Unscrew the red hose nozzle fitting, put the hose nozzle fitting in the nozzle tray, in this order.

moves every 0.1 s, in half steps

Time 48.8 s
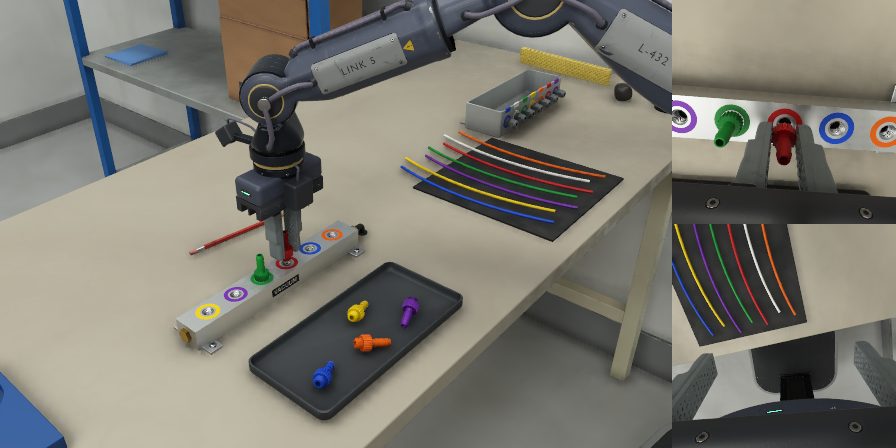C532 R598575515500600500578500563110e673506496 L477633444500600500568500573018e550545435

L510452472
L518450447
L523460424
L528476410
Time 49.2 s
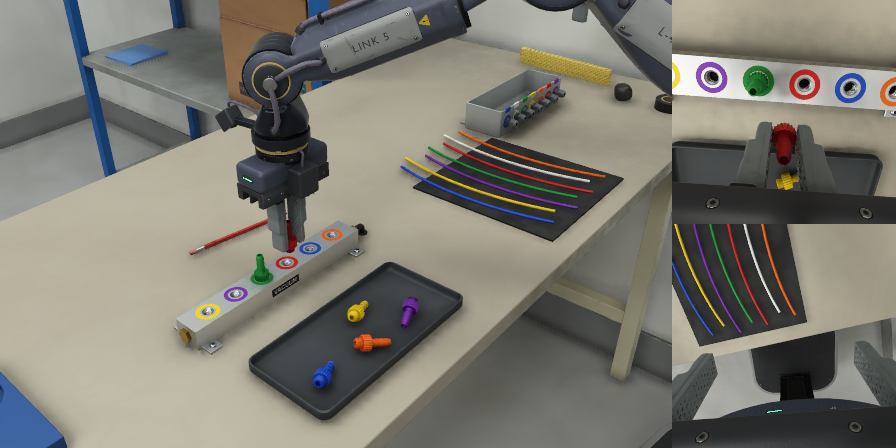C532 R598575515500600500578500563110e673506496 L480624434500600500569500573018e554536429

L530496405
L528518410
L525532422
L519540446
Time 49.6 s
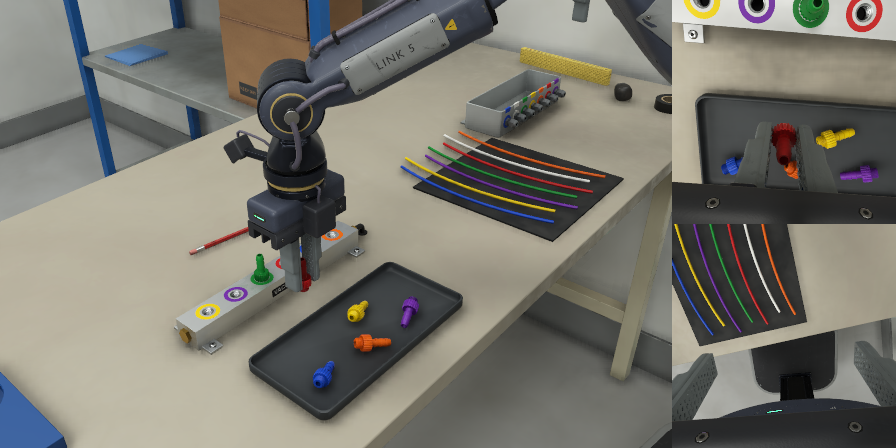C532 R598575515500600500578500563110e673506496 L485627415500600500569500573018e555532421

L513542465
L508532483
L506522492
L504510499
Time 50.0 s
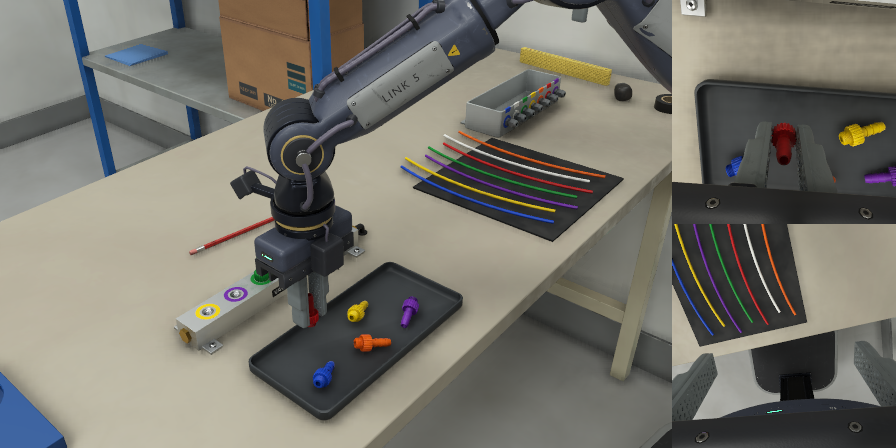C532 R598575515500600500578500563110e673506496 L487635410500600500569500573018e553534419

hold
hold
hold
L502506499
L502518499
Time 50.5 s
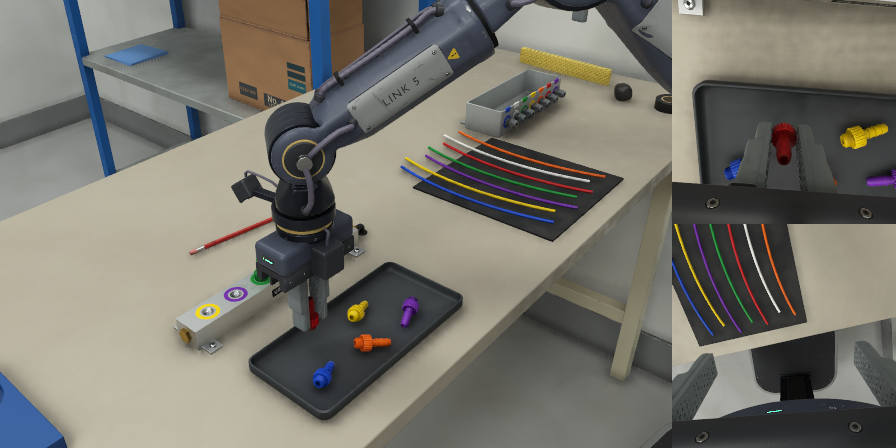C532 R598575515500600500578500563110e673506496 L487636410500600500569500573018e553535420

L502522501
L502520501
L502516499
L502510499
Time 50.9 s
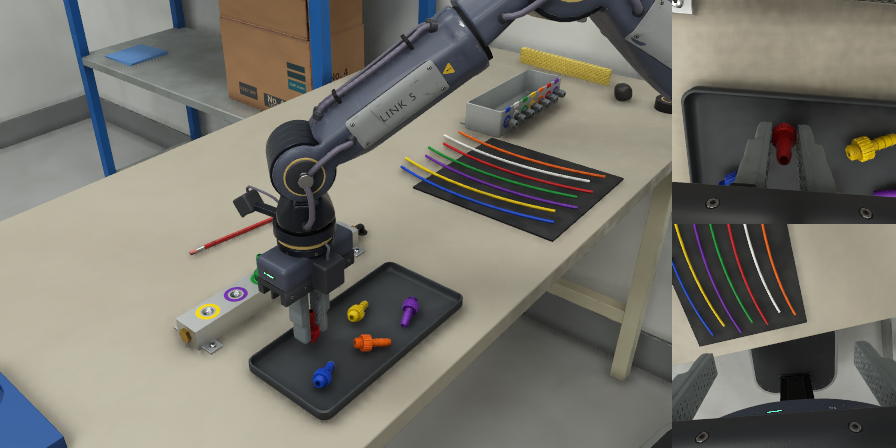C532 R598575515500600500578500563110e673506496 L487641410500600500569500573018e551538420

L502506499
hold
L502500501
hold
hold
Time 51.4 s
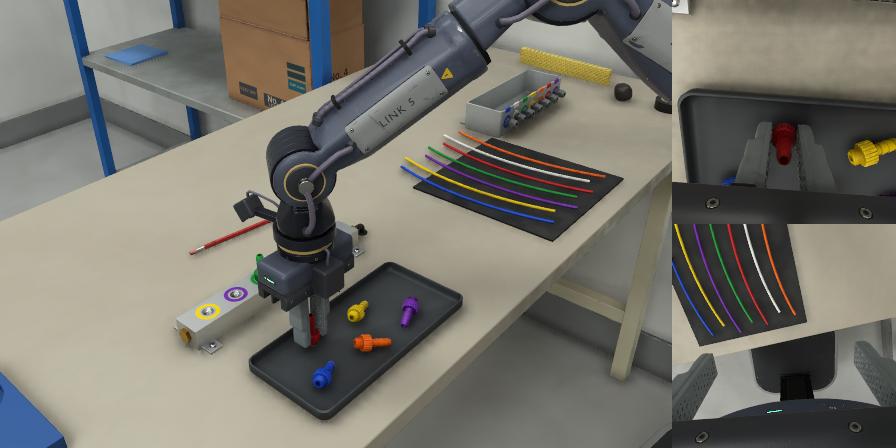C532 R598575515500600500578500563110e673506496 L487642410500600500569500573018e551538420

L502498499
L502498499500500500513
hold
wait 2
L502496499
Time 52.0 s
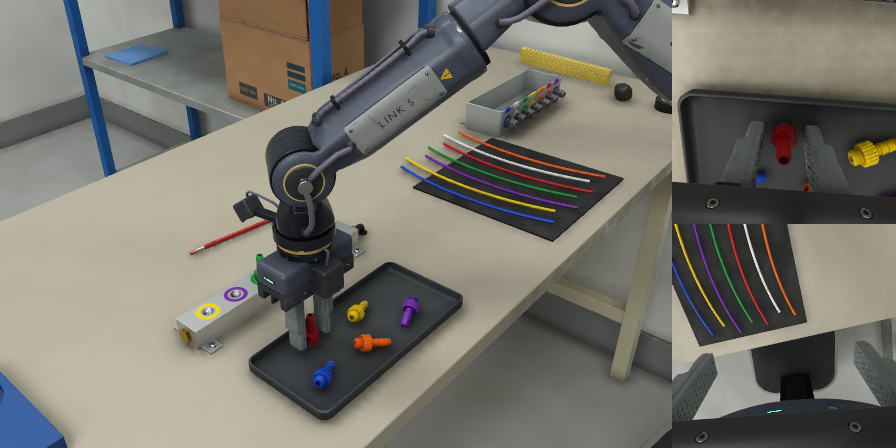C532 R598575515500600500578500563110e673506496 L486642410500600500569500573031e550538420

L502488499
L502474499
L504454499
L504434499
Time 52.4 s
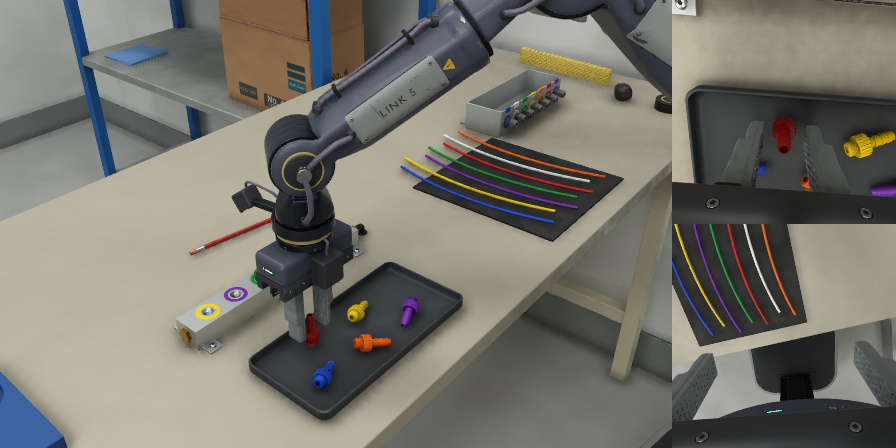C532 R598575515500600500578500563110e673506496 L486637410500600500569500573031e552536420

L504412499
L502400501
L502404499e528466488
L502418499
